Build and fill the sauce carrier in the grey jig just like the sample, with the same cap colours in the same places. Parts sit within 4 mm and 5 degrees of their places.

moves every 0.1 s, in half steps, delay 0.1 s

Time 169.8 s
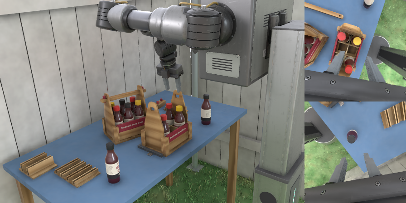C522 R568620627500600500452500588042e610521659 L513618568512598518583500444052e456528521

L408508401491476504500e447490408
L409510403491478504500e449490401
L411518406491478504500
L411526406491476504500
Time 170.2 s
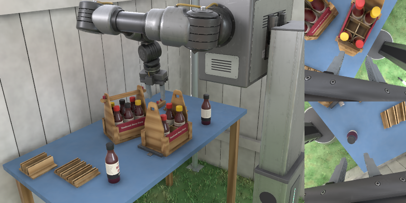C522 R568620627500600500452500588042e610521659 L494620548507599514591500458052e445527500

L411534406491476504500
L410534405491478504500
L413534405490478503500e481512393
L414532407490478503500e487510392
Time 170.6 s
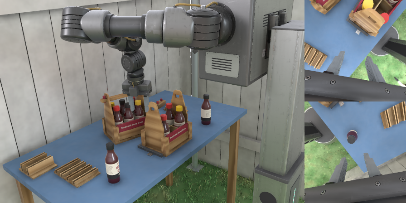C522 R568620627500600500452500588042e610521659 L475627529503600509596500473052e439531478

L413532409491476501500e495512396
L416532410491478501500e499514402
L424532417492480503500e502514417
L436530430494484502500e505510435
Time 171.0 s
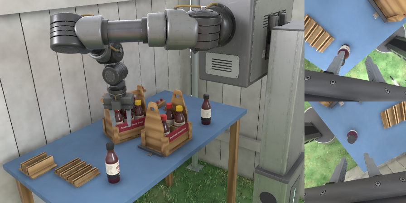C522 R568620627500600500452500588042e610521659 L458633510501600503599499489052e439533458

L460530455496488501500e505516459
L478524476e503512483
L493514493498498501500e500508497
hold
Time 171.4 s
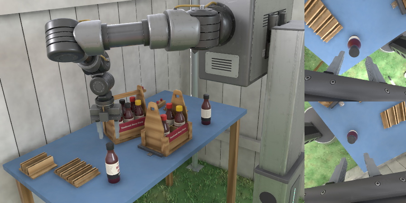C522 R568620627500600500452500588042e610521659 L451639502501600500600499496052e439536452

hold
hold
hold
L500512500
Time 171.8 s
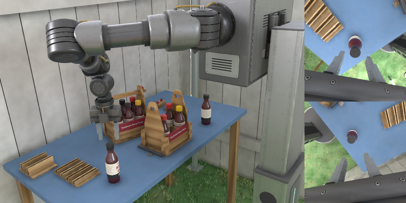C522 R568620627500600500452500588042e610521659 L451639502500600500600500496052e439536452

L501524502
L501536502
L500540500
L500536500501500502500
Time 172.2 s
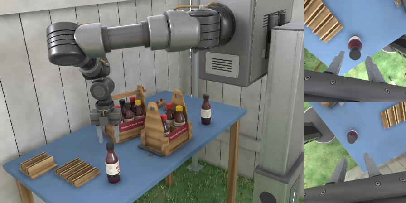C522 R568620627500600500452500588042e610521659 L451644502500600500600500496052e439540454

L502526499
L502514499
hold
L500500500
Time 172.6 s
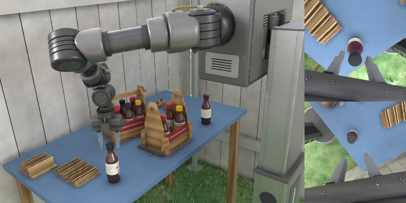C522 R568620627500600500452500588042e610521659 L451649502500600500600500496052e439543454

L500500500500500500460
L500500500500500500460
L500500500500500500460
L500500500500500500460
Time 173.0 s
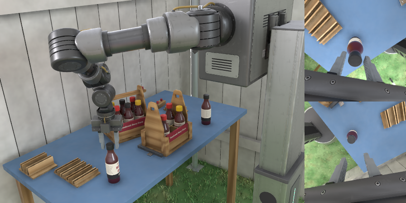C522 R568620627500600500452500588042e610521659 L451649502500600500600500496031e439543454

L500500500500500500469
hold
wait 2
L500482500
L500462507
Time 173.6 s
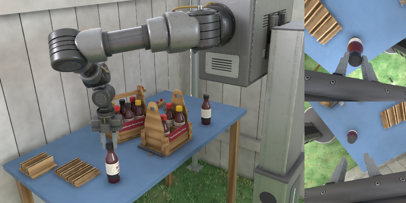C522 R568620627500600500452500588042e610521659 L451649502500600500600500496030e439542454

L494440536500506500500
L492424567500510500500e492450555
L490420596500514500500e495446580
L493424611501518502500e500450593
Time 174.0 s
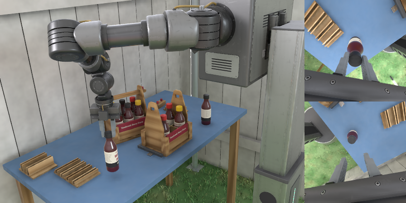C522 R568620627500600500452500588042e610521659 L449635513500600500599500490030e438533463

L498430614501520502500e506458599
L506426611501520502500e511450595
L517424606500520500500e516454592
L526422602501520502500e523452591
